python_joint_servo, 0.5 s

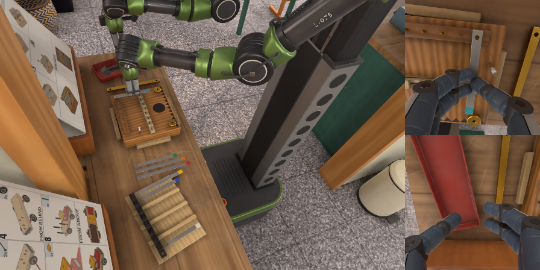R joints 5 9 92 -39 -91 -106, 526 -329 142, -1 0 -100, -11 99 0, 28, tips 0 -23 145, 12 22 147, -12 22 147. L joints -35 25 59 36 -64 115, 520 -153 88, 0 0 -100, 2 -100 0, 0, tips 0 6 145, 12 -7 147, -12 -7 147. Torso joints 814. Base. Camera 618 556 808, -30 -51 -81, -92 36 12
right.servo_j([0.083, 0.152, 1.605, -0.684, -1.593, -1.843])
right.gripper.move(0.028)
right.move_thumb(0.000, -0.023, 0.145)
right.move_index(0.012, 0.022, 0.147)
right.move_middle(-0.012, 0.022, 0.147)
left.servo_j([-0.604, 0.440, 1.034, 0.625, -1.109, 2.010])
left.gripper.move(0.000)
left.move_thumb(0.000, 0.006, 0.145)
left.move_index(0.012, -0.007, 0.147)
left.move_middle(-0.012, -0.007, 0.147)
torso.move(0.814)
base.move(0.000, 0.000, 0.000)

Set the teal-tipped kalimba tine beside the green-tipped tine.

right.servo_j([-0.055, 0.045, 1.692, -0.619, -1.410, -2.045])
right.gripper.move(0.029)
right.move_middle(-0.012, 0.023, 0.146)
left.servo_j([-0.461, 0.291, 1.326, 0.633, -1.309, 1.977])
left.move_thumb(0.000, -0.004, 0.141)
left.move_index(0.012, 0.000, 0.144)
left.move_middle(-0.012, 0.001, 0.144)
